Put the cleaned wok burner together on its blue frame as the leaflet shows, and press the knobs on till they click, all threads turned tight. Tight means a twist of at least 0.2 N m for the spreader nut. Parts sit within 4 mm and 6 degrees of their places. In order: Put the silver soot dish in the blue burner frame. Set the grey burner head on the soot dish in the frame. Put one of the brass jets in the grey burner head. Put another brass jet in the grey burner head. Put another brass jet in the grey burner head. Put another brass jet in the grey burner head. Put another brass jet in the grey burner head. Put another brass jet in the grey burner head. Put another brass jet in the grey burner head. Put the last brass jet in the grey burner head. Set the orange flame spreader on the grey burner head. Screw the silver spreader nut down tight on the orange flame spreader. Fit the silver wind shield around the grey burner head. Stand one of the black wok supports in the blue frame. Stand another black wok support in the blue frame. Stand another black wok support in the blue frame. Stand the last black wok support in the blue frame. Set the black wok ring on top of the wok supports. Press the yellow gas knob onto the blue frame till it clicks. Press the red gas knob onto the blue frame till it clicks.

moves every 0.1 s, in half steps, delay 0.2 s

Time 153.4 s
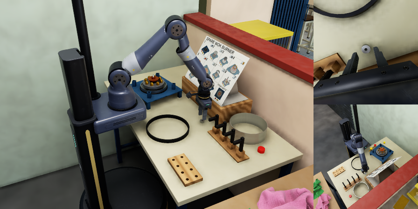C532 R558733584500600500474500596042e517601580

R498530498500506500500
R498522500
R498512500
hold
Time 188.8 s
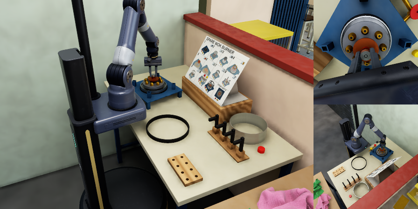C532 R487706668500600499401500515024e466581620

R502498500500604498500
R502498500500604498500
R502498500500604498500
R502498500500604498500
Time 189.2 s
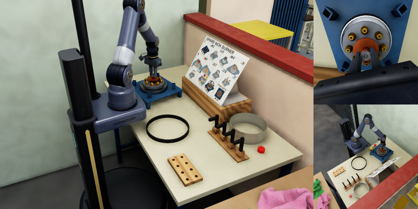C532 R487706668499600500440500580024e467581620

R502498500500604496500
R502498500500604496500
R502498498500604498500
R502498498500604498500
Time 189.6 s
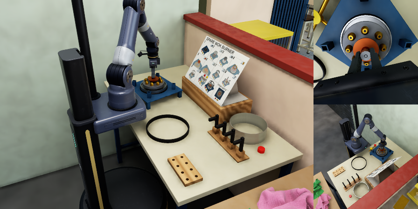C532 R487706668500600500525500597024e466581620

R502498498500606498500
R502498498500604498500
R502498498500604498500
R502498498500600498500
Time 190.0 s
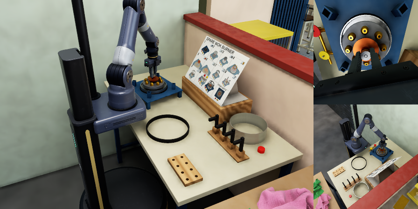C532 R487706668500600500581500559024e466581620

R502498498500582498500
R502498498500558498500
R500498498500532498500
hold
